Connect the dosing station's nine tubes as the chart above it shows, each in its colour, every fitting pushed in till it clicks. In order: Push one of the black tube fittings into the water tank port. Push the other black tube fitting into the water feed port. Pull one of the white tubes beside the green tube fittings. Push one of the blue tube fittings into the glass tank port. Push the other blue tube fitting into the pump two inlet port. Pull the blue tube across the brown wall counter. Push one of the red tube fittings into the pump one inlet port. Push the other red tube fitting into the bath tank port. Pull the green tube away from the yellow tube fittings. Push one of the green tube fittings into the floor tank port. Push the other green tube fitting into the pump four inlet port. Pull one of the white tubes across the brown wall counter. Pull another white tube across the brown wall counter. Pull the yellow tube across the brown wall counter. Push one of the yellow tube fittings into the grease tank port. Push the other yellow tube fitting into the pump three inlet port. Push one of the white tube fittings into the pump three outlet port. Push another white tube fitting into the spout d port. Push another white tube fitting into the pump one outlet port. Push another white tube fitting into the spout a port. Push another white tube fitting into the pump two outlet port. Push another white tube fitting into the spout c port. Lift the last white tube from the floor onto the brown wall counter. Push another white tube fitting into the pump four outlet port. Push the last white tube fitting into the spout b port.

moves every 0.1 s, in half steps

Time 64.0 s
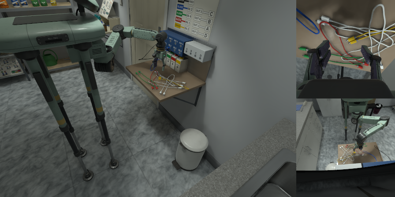C539 R525650537499600500575500434074e442591571

R505552571501468499460
R502544551501476499460
R501530533500484500460
R501516516501490499500
hold
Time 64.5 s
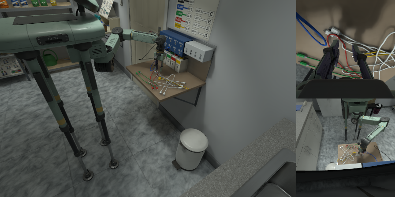C539 R526658547500600500585500448029e439596572

R500500500
hold
R499502501
R491512506500498500500
R484524510500496500500
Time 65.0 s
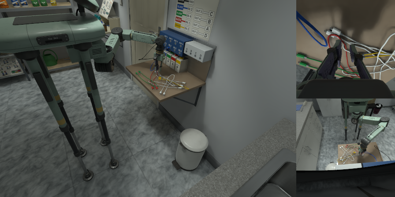C539 R525659548500600501586500449020e438596573

R473528515500496500500
R467524518500496500500e467506504
R463514522e460502502
R464506521e462500501
R469506517e469502500
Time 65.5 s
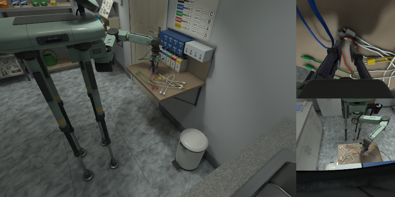C539 R516664553501600501587500451020e429598574

R476512512
R486518508
R496522504
R500514500
R501506499
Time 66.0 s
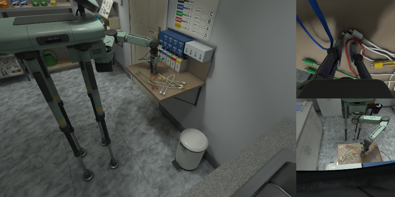C539 R514668554500600500587500450020e426600574

hold
hold
R500500500500500500479
hold
hold
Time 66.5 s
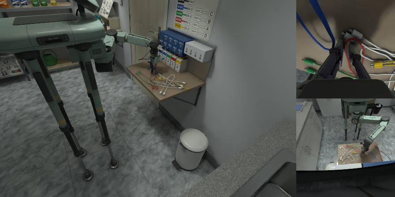C539 R514668554500600501587500450009e426600574

hold
hold
hold
hold
hold
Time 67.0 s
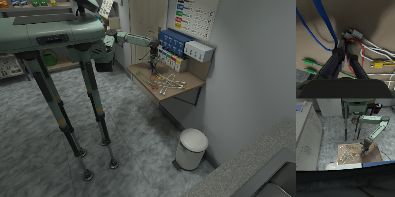C539 R514668554500600501587500450003e426600574

hold
R500484489500498500500
R499466473500496497500
R499448459501496496500
R498436455501494496500e499460490
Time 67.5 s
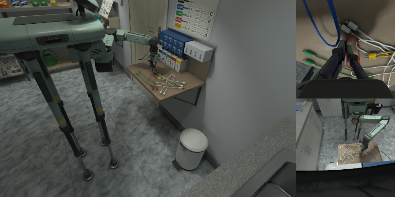C539 R514660548503600501588498453003e426597574

R499426456503494494500e499454487
R496424459502494493500e495458486
R498422463500494494500e496472490
R498420469500492494500e503492497
R497418475501492496500e506490497
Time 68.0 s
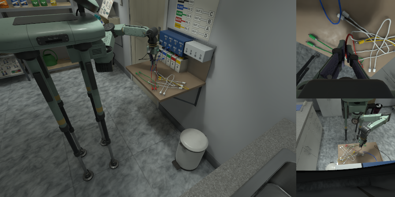C539 R513639538509600503591494458003e425589571

R496416476503494494500
R496414479503494494500
R496416482501492496500
R496414484501492496500e497456480
R496416484503494494500e496456479
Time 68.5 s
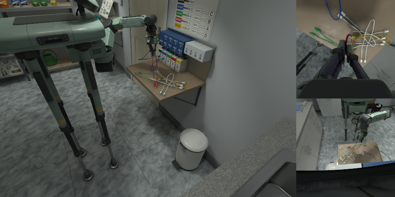C539 R512617533513599506593490464003e425580567

R495414486503494494500e497458477
R496412484503494494500e510474487
R497414486503492494500e521486493
R497414486503492494500
R496416484503492494500
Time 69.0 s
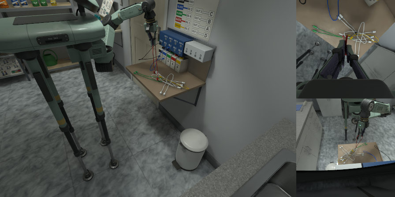C539 R511594530518598510594486470003e427573563

R495414483503494494500
R496416484503494494500
R496418487503492494500e516466476
R497430489e526480483
R497450491503496497500e530492493
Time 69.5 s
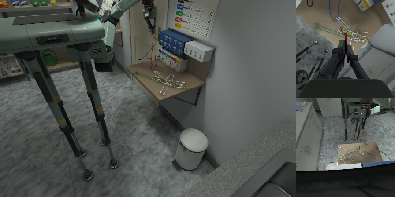C539 R510574526522597513595482474003e431564557

R499476496e520498497
R499492499e508500500
R500500500
hold
hold
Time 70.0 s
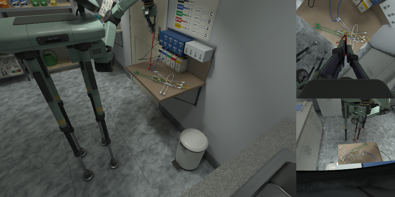C539 R509572525522597514595482475003e433564557

hold
hold
hold
hold
hold
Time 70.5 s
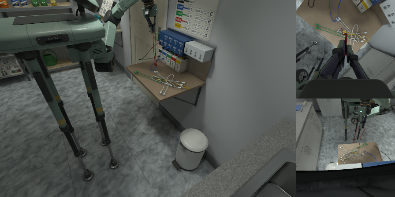C539 R509572525522597514595482475003e433564557

hold
hold
hold
hold
hold
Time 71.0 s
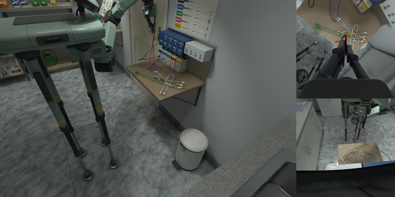C539 R509572525522597514595482475003e433564557

hold
hold
hold
hold
hold
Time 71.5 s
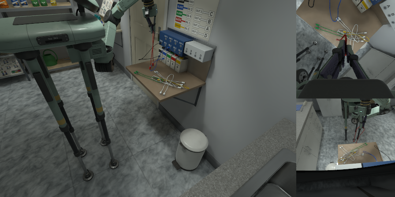C539 R509572525522597514595482475003e433564557

hold
hold
hold
hold
hold
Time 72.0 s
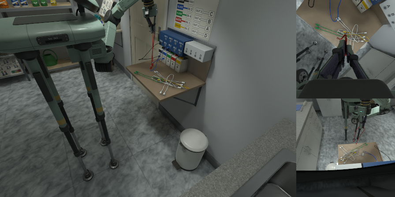C539 R509572525522597514595482475003e433564557

hold
hold
hold
hold
hold
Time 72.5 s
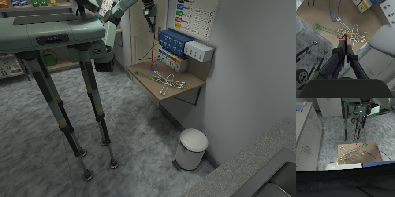C539 R509572525522597514595482475003e433564557

hold
hold
hold
hold
hold
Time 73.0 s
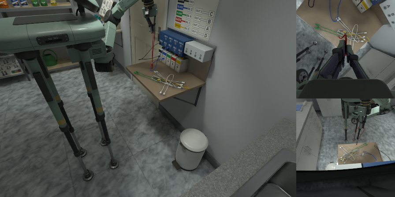C539 R509572525522597514595482475003e433564557

hold
hold
hold
hold
hold
